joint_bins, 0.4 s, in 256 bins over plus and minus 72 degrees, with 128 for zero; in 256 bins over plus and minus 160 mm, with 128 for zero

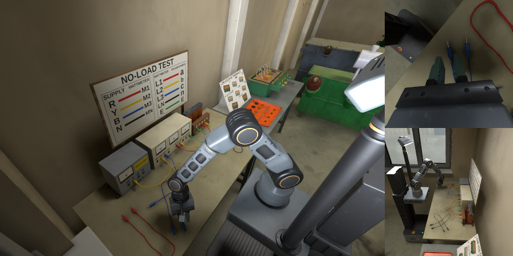R joints -42 36 111 32 42 -128, 319 324 69, -30 21 -93, 58 81 0, 22. Torso joints 509. Base. Camera 67 616 872, 47 -63 -62, -79 -61 2

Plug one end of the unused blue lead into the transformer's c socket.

128 131 128 130 126 126 59 128 128 128 128
